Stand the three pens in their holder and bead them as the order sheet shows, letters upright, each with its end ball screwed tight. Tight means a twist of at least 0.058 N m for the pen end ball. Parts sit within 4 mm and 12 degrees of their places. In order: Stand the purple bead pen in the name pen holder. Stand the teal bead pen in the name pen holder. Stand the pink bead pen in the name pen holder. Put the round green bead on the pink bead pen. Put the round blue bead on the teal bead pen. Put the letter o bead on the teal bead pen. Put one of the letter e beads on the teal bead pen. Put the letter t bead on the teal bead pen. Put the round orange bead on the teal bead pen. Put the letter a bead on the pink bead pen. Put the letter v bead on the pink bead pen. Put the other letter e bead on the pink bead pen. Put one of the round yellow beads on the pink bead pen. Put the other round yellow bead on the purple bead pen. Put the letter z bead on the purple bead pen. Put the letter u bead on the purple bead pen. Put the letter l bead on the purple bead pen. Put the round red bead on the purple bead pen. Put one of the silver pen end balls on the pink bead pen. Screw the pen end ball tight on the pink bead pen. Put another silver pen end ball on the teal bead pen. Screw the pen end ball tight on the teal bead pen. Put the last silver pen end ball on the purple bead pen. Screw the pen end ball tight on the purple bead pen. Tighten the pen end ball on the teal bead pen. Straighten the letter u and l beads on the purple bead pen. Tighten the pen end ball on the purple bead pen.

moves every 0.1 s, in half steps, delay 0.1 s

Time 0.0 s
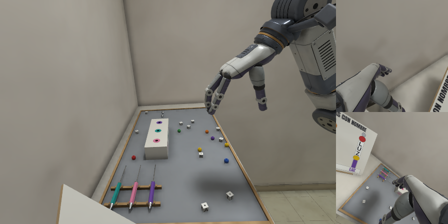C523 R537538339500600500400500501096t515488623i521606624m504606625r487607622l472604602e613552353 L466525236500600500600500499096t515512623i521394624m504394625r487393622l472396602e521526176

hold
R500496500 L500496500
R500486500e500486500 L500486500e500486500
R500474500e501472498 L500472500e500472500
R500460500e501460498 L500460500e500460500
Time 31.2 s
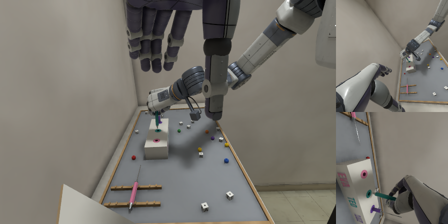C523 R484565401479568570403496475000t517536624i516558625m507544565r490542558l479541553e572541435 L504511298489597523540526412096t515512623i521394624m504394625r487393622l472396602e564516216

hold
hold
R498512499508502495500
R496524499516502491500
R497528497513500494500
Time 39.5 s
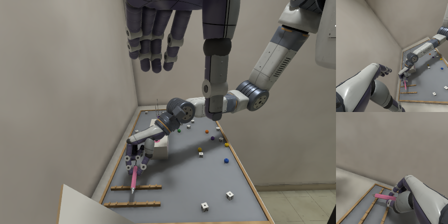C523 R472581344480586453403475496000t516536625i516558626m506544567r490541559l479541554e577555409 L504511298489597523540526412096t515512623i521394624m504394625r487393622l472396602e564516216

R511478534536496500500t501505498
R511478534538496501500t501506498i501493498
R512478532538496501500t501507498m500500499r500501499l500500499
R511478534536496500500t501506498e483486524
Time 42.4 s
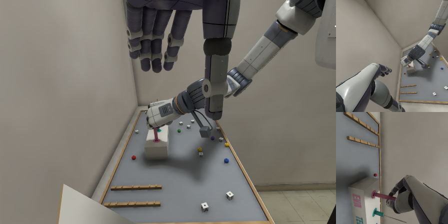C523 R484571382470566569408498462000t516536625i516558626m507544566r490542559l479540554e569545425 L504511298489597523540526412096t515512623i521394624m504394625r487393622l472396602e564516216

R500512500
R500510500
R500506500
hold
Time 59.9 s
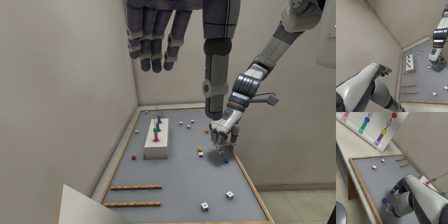C523 R542590365504600492413500451013t515527625i515567626m507543574r490540566l478539559e606537451 L504511298489597523540526412096t515512623i521394624m504394625r487393622l472396602e564516216

R501534496t500505500i500495500e500506494
R501520498
R501510498t500505500i501494500
R500504500t500505500i501494500
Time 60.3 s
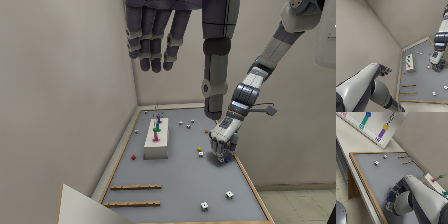C523 R543595365504600492413500451006t515532625i515562626m507543574r490540566l478539559e607538450 L504511298489597523540526412096t515512623i521394624m504394625r487393622l472396602e564516216

Rt500505500i501494500
Rt500502499i500497499
Rt500505498i501493497m500500499r500500499l501500499
R499498502t501510496i502490496m500500497r500500497l501500497
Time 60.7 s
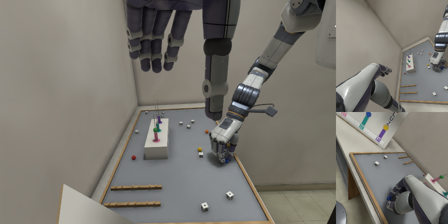C523 R542595365504600492413500451004t515532625i516560626m507543574r490540566l478539559e607538450 L504511298489597523540526412096t515512623i521394624m504394625r487393622l472396602e564516216

R491476507t501510497
R478448513t501509498i501493498m500500497r500500497l501501497
R459434525t501505499i500496499m500500497r500500497l501501497
R443430534501502498500t501504499i500497499m500500497l500501498
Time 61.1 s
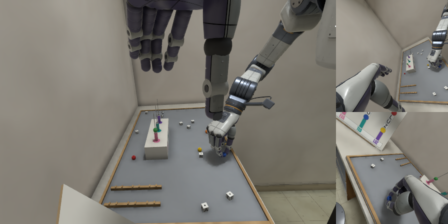C523 R538586368504600492413500452003t515533624i516559625m507543570r490540562l479540555e602535454 L504511298489597523540526412096t515512623i521394624m504394625r487393622l472396602e564516216

R434428540i500496499r500501498
R432428541m500501499
R434430540
R434430540
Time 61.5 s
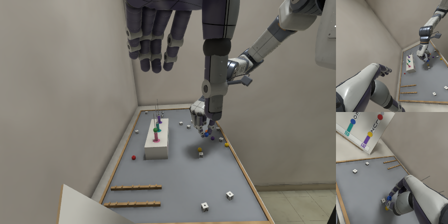C523 R523570377505600493412501452004t515533624i516560626m507544568r490541560l479540554e592527459 L504511298489597523540526412096t515512623i521394624m504394625r487393622l472396602e564516216

R432428539
R432428539
R434430540
R432430541
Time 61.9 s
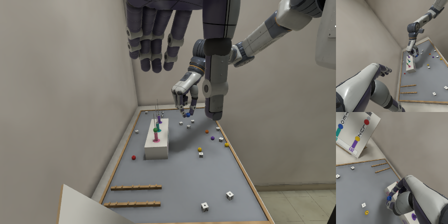C523 R509555385505600492412501452004t515533624i516560626m507544568r490541560l479540554e583519461 L504511298489597523540526412096t515512623i521394624m504394625r487393622l472396602e564516216

R427438543
R423450548
R417476551
R416502550
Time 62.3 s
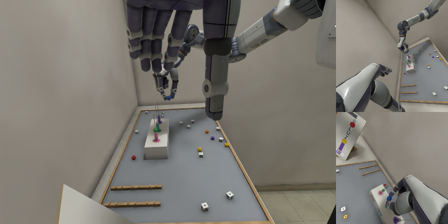C523 R492544396505600492412501452004t515533624i516560626m507544568r490541560l479540554e574516460 L504511298489597523540526412096t515512623i521394624m504394625r487393622l472396602e564516216

R432526541t501506498i501494498
R450536531t501507498i501493498m500500499r500501499
R475526516501502503500i501492498m500500498r500501498l500501499
R492508505t501508498m500500497l500501498
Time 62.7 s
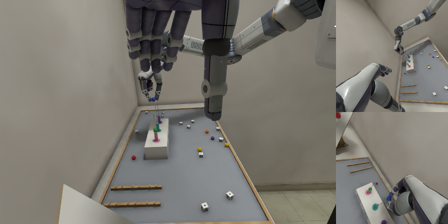C523 R481550402505600492412501452004t515533624i516559625m507544567r490541560l479540554e570518457 L504511298489597523540526412096t515512623i521394624m504394625r487393622l472396602e564516216

Rr500501498
Rt501504499i501496499
Rt500504499m500500501r500500501l501500501
Rm500500502
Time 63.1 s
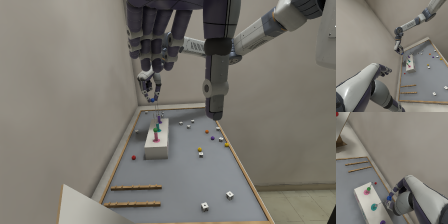C523 R481550402504600492412500453004t515533624i516559626m507544565r490542558l478541553e570518457 L504511298489597523540526412096t515512623i521394624m504394625r487393622l472396602e564516216

Rl500499502
hold
R503502499
R510512497498500499500
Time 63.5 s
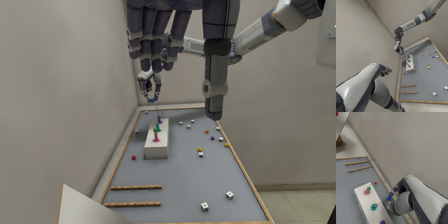C523 R481550402504600492412500453004t515533624i516559626m507544567r490542560l478540554e570518457 L504511298489597523540526412096t515512623i521394624m504394625r487393622l472396602e564516216

R514520497496500499500t501504499m500499501r500500501
R511520498
R504518500
hold
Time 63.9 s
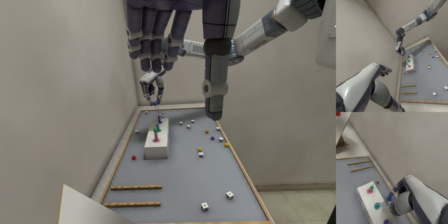C523 R483554402505599491412500453004t515533624i516559626m507543568r490542560l478540555e573519457 L504511298489597523540526412096t515512623i521394624m504394625r487393622l472396602e564516216

hold
hold
R501524498
R500548500
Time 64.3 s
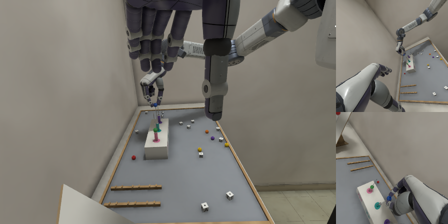C523 R483556402505599491412500453004t515533624i516559626m507543568r490542560l478540555e573520457 L504511298489597523540526412096t515512623i521394624m504394625r487393622l472396602e564516216

R500564500
R499564502
R500554500
R502538501t501503499i500497499
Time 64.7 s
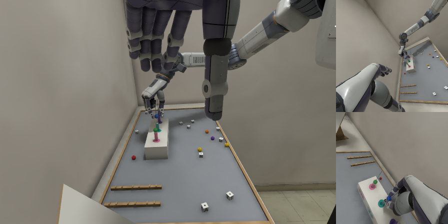C523 R483569402505599491412500453004t515533624i516559626m507543568r490542560l478540555e575524455 L504511298489597523540526412096t515512623i521394624m504394625r487393622l472396602e564516216

R502520501t500501500i500499500
R500508500t500499500i500501500
Rt500497500i500503500
Rt500495500i500505500
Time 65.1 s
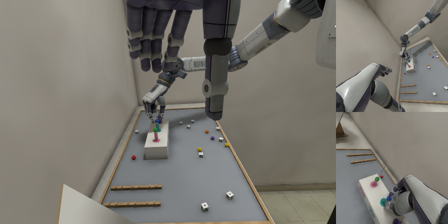C523 R483572402505599491412500453006t515531624i516561626m507543568r490542560l478540555e575525454 L504511298489597523540526412096t515512623i521394624m504394625r487393622l472396602e564516216

Rt500494500i499507500m500500502r500500502l500500502
Rt500497500i499505500m500501503l501499504
Rm499501504
R500496500t500501500i500500499m499500502r500500502
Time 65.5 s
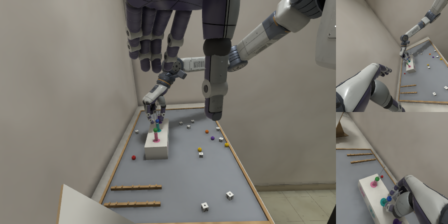C523 R483572402505599491412500453014t515526624i515567626m507544571r490542562l479539558e575525454 L504511298489597523540526412096t515512623i521394624m504394625r487393622l472396602e564516216

R500474500m500500502l500500501
R500446500i500499500m500500502r500500502l500500501
R500420500m500500502
R501406503m500500502r500499501
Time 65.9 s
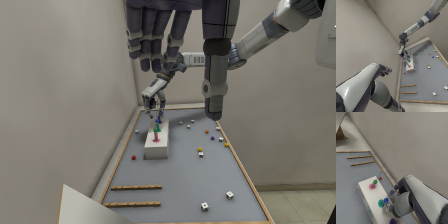C523 R483561402504599491412500453013t515527624i515567626m506544573r490542564l479539559e574521456 L504511298489597523540526412096t515512623i521394624m504394625r487393622l472396602e564516216

R508406514r500499501
R519418528
R533454550r500499501
R544498565500498500500
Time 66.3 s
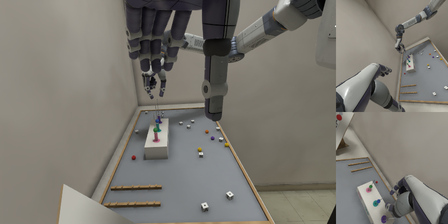C523 R487545408504600491412500453013t515527624i515566626m506544574r490540566l479539559e577513462 L504511298489597523540526412096t515512623i521394624m504394625r487393622l472396602e564516216

R546540566
R542564560
R538576552
R535578549
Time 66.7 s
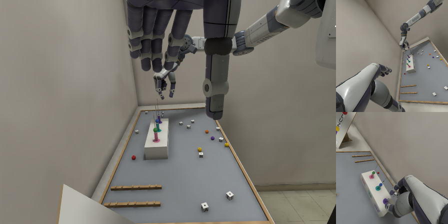C523 R496557421504599491412499452013t515527624i515566626m506544574r490540566l479539559e590508469 L504511298489597523540526412096t515512623i521394624m504394625r487393622l472396602e564516216

R534580551
R534580551502500501500
R536582552e527488508
R535578549
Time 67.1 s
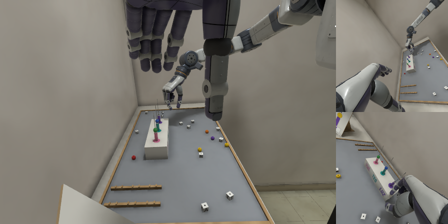C523 R504574432504600492412500452013t515527624i515566626m506544574r490540566l479539559e598506471 L504511298489597523540526412096t515512623i521394624m504394625r487393622l472396602e564516216

R529566543
R522552532
R513528517
hold
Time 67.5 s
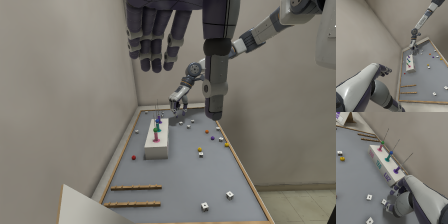C523 R509585439504600491412499452013t515527624i515566626m506544574r490540566l479539559e601507471 L504511298489597523540526412096t515512623i521394624m504394625r487393622l472396602e564516216

R500500500503498499500
hold
R500500500500500500500
R500500500
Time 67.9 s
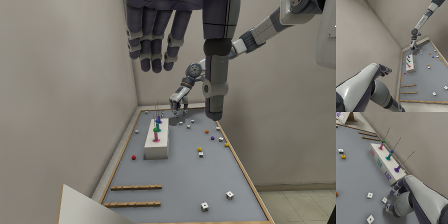C523 R509585439504600492412500452013t515527624i515566626m506544574r490540566l479539559e601507471 L504511298489597523540526412096t515512623i521394624m504394625r487393622l472396602e564516216

hold
hold
R499522497500508500500
R500542496500514500500
R502546494500512500500
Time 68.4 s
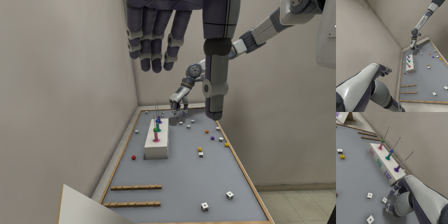C523 R509588439504600492411500455013t515527624i515566626m506544574r490540566l479539559e601509470 L504511298489597523540526412096t515512623i521394624m504394625r487393622l472396602e564516216

R501532498t500505500i500494500
R501520498500502500500
R501510498t500505500i501494500
Rt500504500i501493500
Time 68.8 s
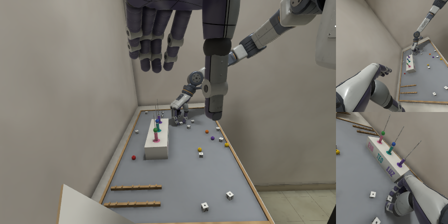C523 R509594438504600492409500459006t515531624i515561626m506544574r490540566l479539559e601513469 L504511298489597523540526412096t515512623i521394624m504394625r487393622l472396602e564516216

Rt500504500i501494500
Rt500501500i500497499
Rt500505498i500494497m500500499r500500499
Rt501510497i502490496m500500497r500500497l500500498
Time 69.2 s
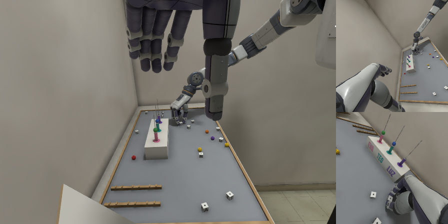C523 R509594438504600492409500459004t515532625i516558626m506544574r490540566l479539559e601513469 L504511298489597523540526412096t515512623i521394624m504394625r487393622l472396602e564516216

Rt501512496i502489496l501500497
R499486497500502500500m500500497r500500497
R495458490500504500500t501512496i501489496m500500497r500500497l501501497
R491434473500510500500m500500497r500500497
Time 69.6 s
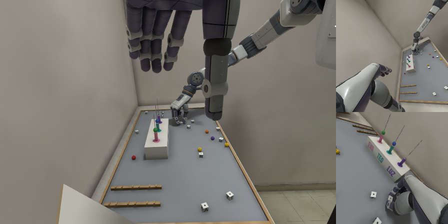C523 R509592437504600492408500460002t515534624i516558625m507544571r490540563l479539556e601510470 L504511298489597523540526412096t515512623i521394624m504394625r487393622l472396602e564516216

R486422450500518500500m500500497r500500497l500500498
R480418437500522500500t501511497m500500497r500500497l500500498
R470418436500524500500
R461420437498524499500m500500497r500501498l500501498
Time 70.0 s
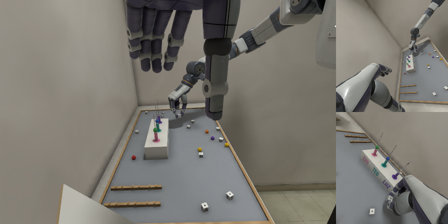C523 R505576427502600492404500472002t515534624i516558625m507544567r491540559l479540553e599508470 L504511298489597523540526412096t515512623i521394624m504394625r487393622l472396602e564516216

R454424440498524499500
R446426439500524500500m500500497r499501499
R442430443500524500500
R443434447500522500500m500501498r499501499l500501499
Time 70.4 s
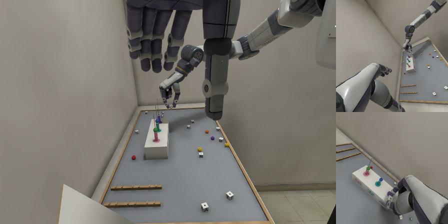C523 R495559414501600491400500490002t515534624i516558625m507544564r490541557l479541552e587519463 L504511298489597523540526412096t515512623i521394624m504394625r487393622l472396602e564516216

R452446457500518500500
R468464471500512500500
R486484486500506500500r500502499
hold
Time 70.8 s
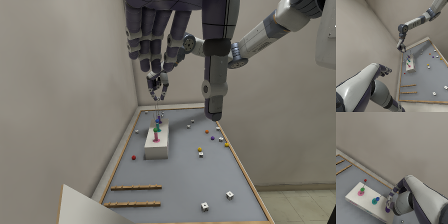C523 R486549406500600491400500502003t515534624i516558625m507545563r490542557l478541551e576523457 L504511298489597523540526412096t515512623i521394624m504394625r487393622l472396602e564516216

hold
hold
hold
R492504488500488500500
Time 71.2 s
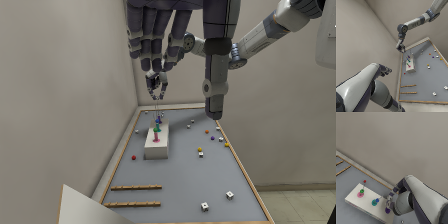C523 R486549406500600491400500502003t515534624i516558625m507545563r490543556l478541551e576523457 L504511298489597523540526412096t515512623i521394624m504394625r487393622l472396602e564516216

R486510480500478500500
R487516483500482500500
R492520488500488500500
R496518494
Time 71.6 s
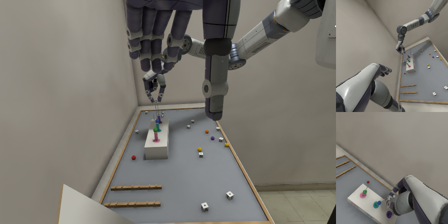C523 R483552402501600491400500491003t515534624i516558625m507545563r490543556l478541551e574524455 L504511298489597523540526412096t515512623i521394624m504394625r487393622l472396602e564516216

R500516500
R502510501
hold
hold
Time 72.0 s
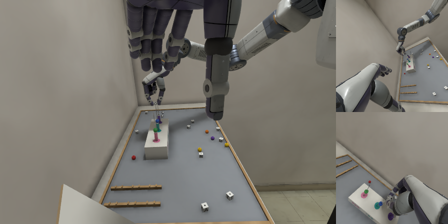C523 R483554402501600491401500489003t515533624i516557625m507545563r490543556l478541551e574524455 L504511298489597523540526412096t515512623i521394624m504394625r487393622l472396602e564516216

hold
hold
hold
R501490503
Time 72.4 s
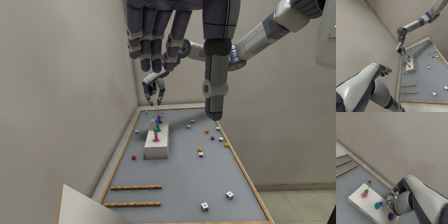C523 R483554402501600491401500489003t515533624i516557625m507545563r490543556l478542551e574524455 L504511298489597523540526412096t515512623i521394624m504394625r487393622l472396602e564516216

R504478508
R506476517
R513486524t502512496i502490497
R510494519
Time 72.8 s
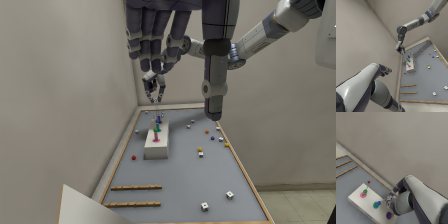C523 R484550404501600491401500489003t515533624i516557625m507545563r490543556l478541551e576522457 L504511298489597523540526412096t515512623i521394624m504394625r487393622l472396602e564516216

hold
hold
hold
hold
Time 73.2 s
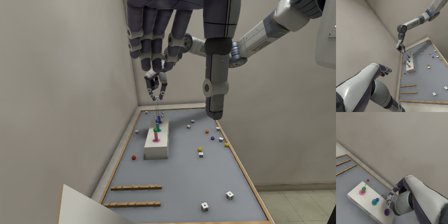C523 R485550406501600491401500489003t515534624i516558626m507545563r490543556l478542551e576521458 L504511298489597523540526412096t515512623i521394624m504394625r487393622l472396602e564516216

hold
hold
hold
R497502484496500505500
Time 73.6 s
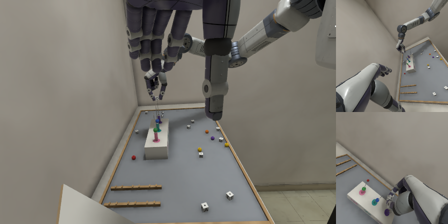C523 R485550406501600491401500489003t515534624i516558626m507545563r490543556l478541551e576521458 L504511298489597523540526412096t515512623i521394624m504394625r487393622l472396602e564516216

R494506470494498511500
R494514475497498509500
R498520489498500506500
R500518496
